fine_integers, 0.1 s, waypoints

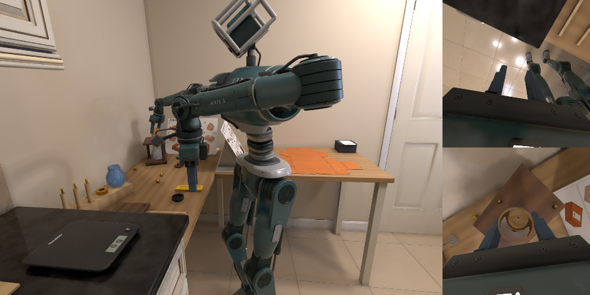R 341 -802 225, 24 -25 -94, -72 -69 0, 58. L 370 272 271, -1 0 -100, -35 -94 0, 37. Base. Camera 515 830 536, -37 -89 -28, -92 39 -3
34119,-80164,22459,27230,-11666,4893,5767,37035,27249,27091,-30902,5502,129,3686,0,0,0

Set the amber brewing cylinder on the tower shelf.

34115,-80154,22354,27230,-11666,4893,8167,37085,27263,27090,-30944,5386,101,3686,6,4,1
